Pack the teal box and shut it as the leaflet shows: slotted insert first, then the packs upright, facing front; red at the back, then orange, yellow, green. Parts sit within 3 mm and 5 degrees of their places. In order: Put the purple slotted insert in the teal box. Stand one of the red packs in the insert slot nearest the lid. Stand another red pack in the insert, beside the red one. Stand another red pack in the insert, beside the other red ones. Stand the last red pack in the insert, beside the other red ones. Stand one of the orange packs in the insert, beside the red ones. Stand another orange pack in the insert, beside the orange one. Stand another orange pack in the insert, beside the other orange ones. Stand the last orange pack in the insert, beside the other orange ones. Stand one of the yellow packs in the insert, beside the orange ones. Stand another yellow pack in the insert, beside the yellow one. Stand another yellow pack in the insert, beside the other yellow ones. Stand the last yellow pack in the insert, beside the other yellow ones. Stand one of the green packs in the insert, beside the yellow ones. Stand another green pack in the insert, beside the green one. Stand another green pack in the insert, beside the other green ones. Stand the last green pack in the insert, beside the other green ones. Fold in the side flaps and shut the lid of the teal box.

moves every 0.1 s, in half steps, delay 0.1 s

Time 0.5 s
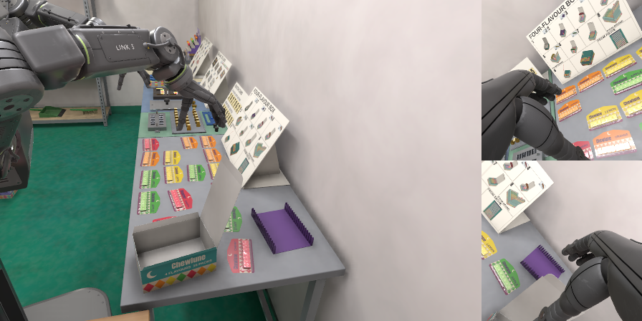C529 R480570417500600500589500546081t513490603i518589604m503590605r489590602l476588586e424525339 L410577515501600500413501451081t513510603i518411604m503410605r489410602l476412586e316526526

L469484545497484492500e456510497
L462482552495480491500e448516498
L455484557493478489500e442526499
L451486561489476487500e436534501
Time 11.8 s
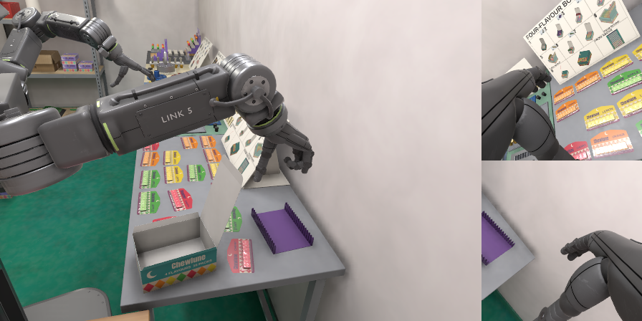C529 R524570366500600500588501547081t513489603i520589604m505590605r491533560l482532558e436546333 L411578512499600499412499453081t512531589i517390590m503389591r489389588l474395569e321536534

Rr500501496l501500495 Ll500500501
R498492502 L496494500
R498478502r500500498e502480504 L496480500l501500500e502484502
R496460500e502460504 L498462500e502466502
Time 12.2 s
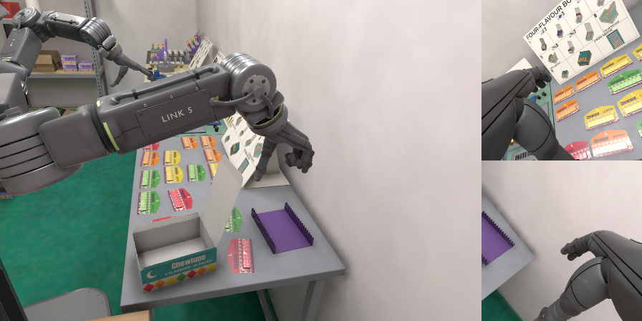C529 R524569366499600500588501547081t513489603i520589604m505590605r491534556l482532550e436545333 L411577512499600499412499453081t512531589i517390590m503389591r489389588l474395570e321536534

R496446500e502448504 L498448502l500500499e504452500
R496442500e502448504 L496444500e502450500
R498450500e502452502 L496450500l500499500e502450500
R498466500e502462498 L498468500l500501501e502460502
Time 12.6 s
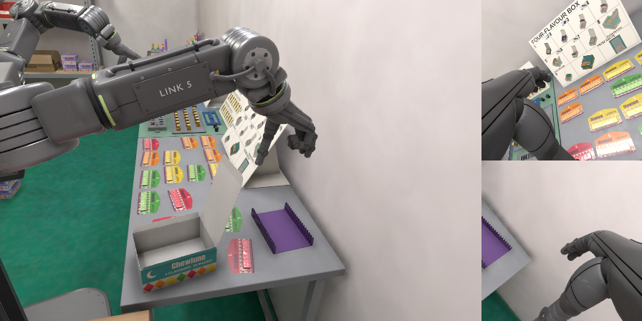C529 R524560366500600500588500547081t513489603i520589604m505590605r492533556l482532550e436538333 L411569512499600499412499453081t512531589i517390589m503389591r489389588l474395569e321529534

Le502478500
Ll500500501
hold
hold
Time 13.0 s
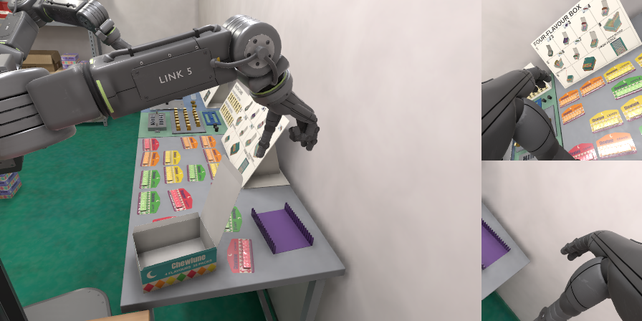C529 R524558366499600500588501547081t513489603i520589604m505590605r492533556l482532550e436534333 L411566512499600499412499453081t512531589i517390589m503389591r489389588l474395570e322524535

Ll500500499
hold
Ll500499499 B501501497
Ll500500501 B504504489
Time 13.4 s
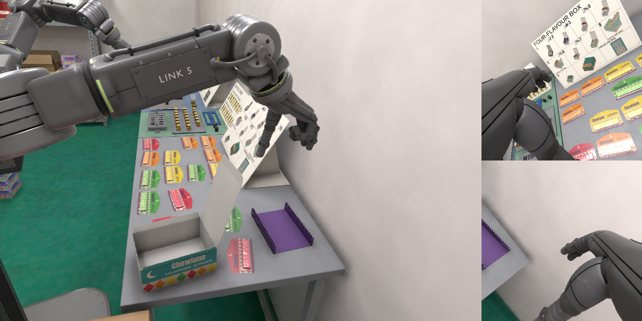C529 R524557366500600500589500546081t513489603i520589604m505590605r492533556l482532550e436534333 L412566512499600499411499453081t512531589i517390589m503389591r489389588l474395569e322524535

B508508478
Ll500500501 B513512467
B517515456
B520518446
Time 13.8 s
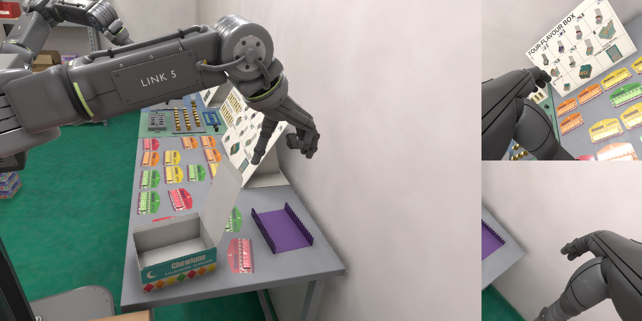C529 R521557357500600500592500540081t513489603i520589604m505590605r492533556l482532550e432534332 L421566511499600500408499460081t512531589i517390589m503389591r489389588l474395571e331524540

B523521438
B527523432
R496498502 B529525427
B529526424
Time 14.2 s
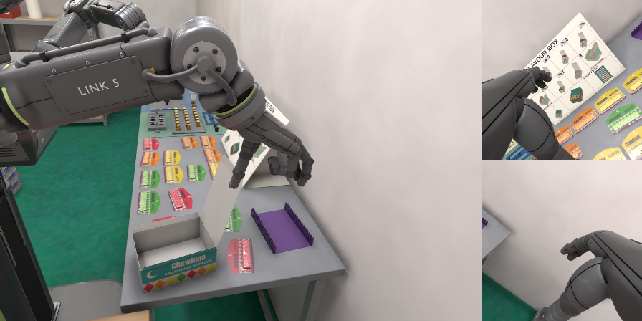C529 R513557336500600500598500521081t513489603i520589604m505590605r492533556l482532550e421534328 L444566507499600500402499479081t512531589i517390589m503389591r489389588l474396571e359524551

B530526423
B530525423
B529525426
B527524430
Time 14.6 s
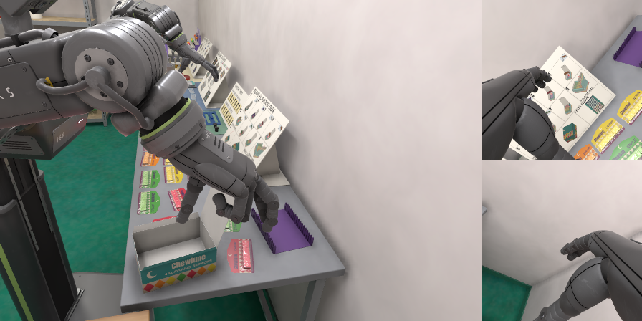C529 R495557311499600500600501495081t513489603i520589604m505590605r492533556l482532550e402534327 L473566494499600500400499505081t512531589i517390589m503389591r489389588l474396571e407524559

L496498502500500498500 B525522436
L496498502 B522519444
B518516453
B514512463
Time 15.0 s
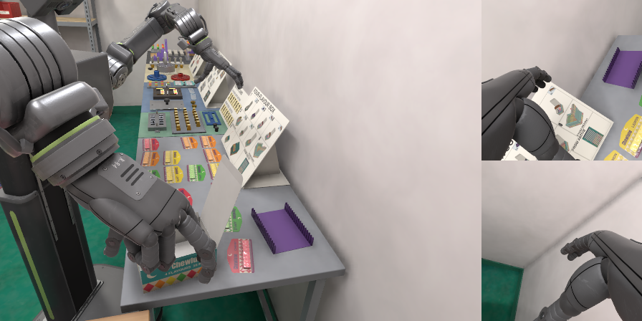C529 R482557299499600500598501479081t513489603i520589604m505590605r492533556l482532550e393534328 L488566483500600500402500520081t512531589i517390589m503389591r489389588l474396571e430524558

B509509474
B505505485
hold
hold
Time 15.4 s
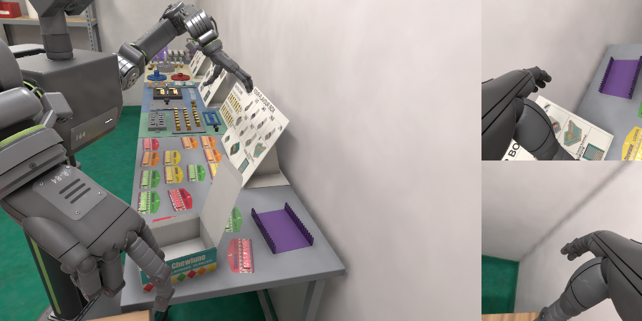C529 R475557294500600500596500473081t513489603i520589604m505590605r492533556l482532550e388534330 L494566477500600500404500527081t512531589i517390589m503389591r489389588l474395571e444524555

hold
hold
hold
hold
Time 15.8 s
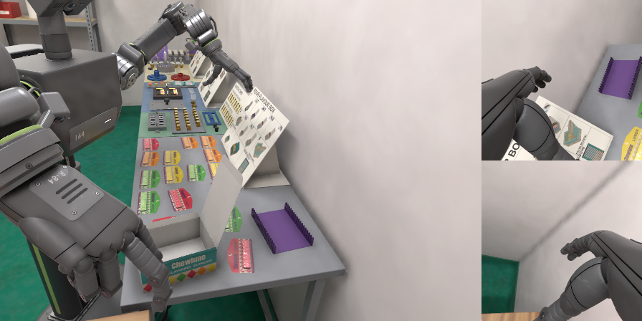C529 R475557293500600500596501473081t513489603i520589604m505590605r492533556l482532550e388534330 L494566477500600500404500527081t512531589i517390589m503389591r489389588l474395571e444524555

hold
hold
Rt500505501i500492501m500495500 L509510491t500495504i500505504m500505504r500506504l502505505e517504490
Rt500510501i500487501m500489500 L525526477t500490508i500510508m500511508r500511508l502509510e535506476
Rt500511501i500487500m500488500 L549550455500496500500t500489509i500511509m500512509r500512509l502511510
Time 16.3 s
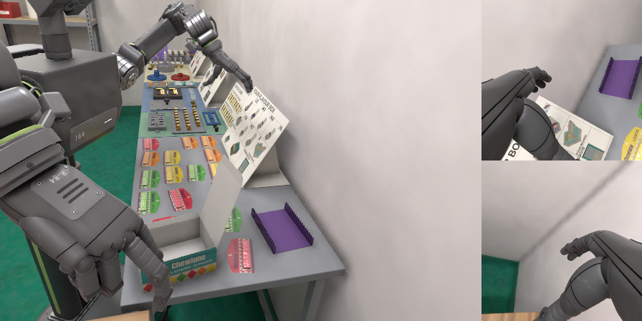C529 R474557294500600500596500473081t513491604i520587605m505588605r492533556l482532550e388534330 L494566476500600500404500527081t512530590i517391590m503390592r489390589l475397572e445524554

Rt500513500i500489500m500488500 L567568437500490498500i500511508m500512508r500511508l500511509
Rt500512500i500488500m500488500 L579582424498484496500t501495503i500512507m500512507r500511507l500510507
Rt500512500i500488500m500488500 L584588419499478494500t500496502i500513507m500512505r500512505l500508505
Rt500512500i500488500m500488500 L586592417499472494500t500495502i500511504m500511502r500511503l500504502e586528383
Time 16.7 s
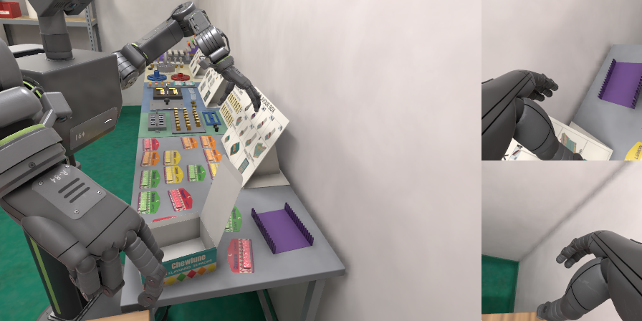C529 R475557294499600500596500473052t513506605i520570605m505573605r492533556l482532550e388534330 L505577466500600501402500522081t513519599i517405601m503406603r489405600l476411585e456523542

Rt500511500i500488500m500488500 L586592417499470494500t500493504i500503502m500504501r500504501
Rt500510500i500495500m500488500 L586594417499468494500t500492503i500503500m500503500r500503500l500499500
Rt500510500i500494500m500495500 L586594417499468492500t500493502i500501500m500501500
Rt500504500m500495500 L586596417499468492500t500490502i500508501m500505500l500501501
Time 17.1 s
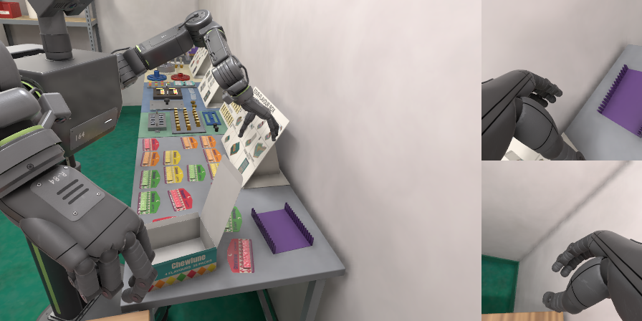C529 R475557293500600500596500473024t513520605i520556605m505557606r492533556l482532550e388534330 L522594451502600501400501504081t513512603i517415605m503415605r489414602l476415587e471529521

Rt500504500 L584596419499470492500t500496501i501500500m500501500e536578359
Rt501509497i499495498m500494498r500500499l500500499 L581594421497474492500i500499500e525594366
Rt500502500i500499500m500499500l500501500 L575588428497478492500m500498500e514608379
Ri500501500 L556574446499484494500i500499500e505606406
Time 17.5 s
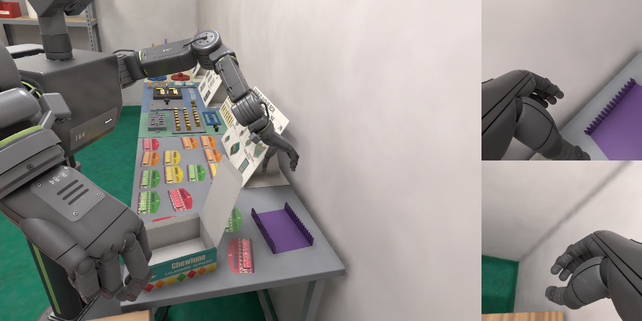C529 R475558293500600500596500473012t513527604i520551605m505552605r492533556l482532550e387534330 L537611436504600502401504485075t513505604i518417605m503417605r489416602l476416588e478542496

L536558468e499586437
L518534486498496496500e498554468
hold
Rl500499500
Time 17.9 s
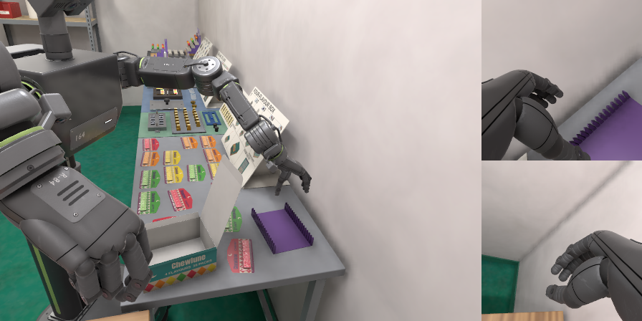C529 R475558293500600500596501473013t513527605i520552605m505552605r492533555l482533550e387534330 L546623428505600502403506478076t513505604i518416605m503416605r489416602l476416588e479558484

hold
hold
Rr500500501
hold
hold
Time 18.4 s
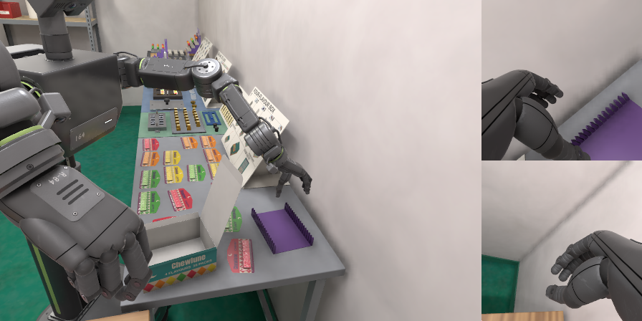C529 R475557293500600500596501473013t513526605i520552605m505552605r492533556l482532550e388534330 L546623428507600501403507478076t513505604i518416605m503416605r489416602l476416588e479559483

L500498504
hold
hold
L498498504
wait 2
L496506502
L492516501
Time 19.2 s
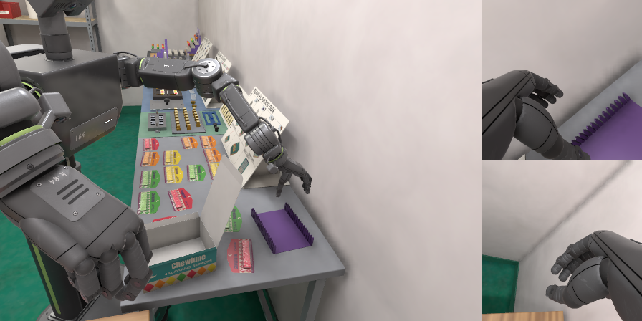C529 R475557293500600500596501473013t513526605i520552605m505552605r492533556l482532550e388534330 L546623428507600501403507478076t513505604i518416605m503416605r489416602l476416588e479559483

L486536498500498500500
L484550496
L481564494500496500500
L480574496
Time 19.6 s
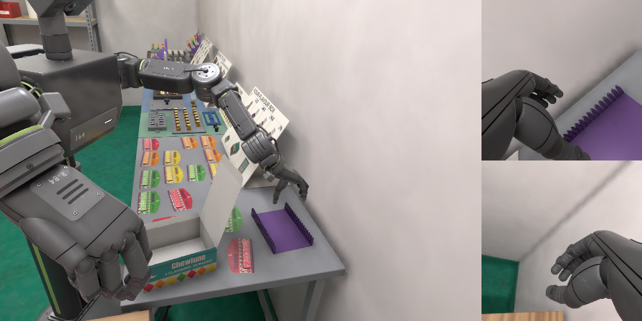C529 R475557293500600500596501473013t513526605i520552605m505552605r492533556l482532550e388534330 L544630427506600502403507477076t513505604i518416605m503416605r489416602l476416588e479562482

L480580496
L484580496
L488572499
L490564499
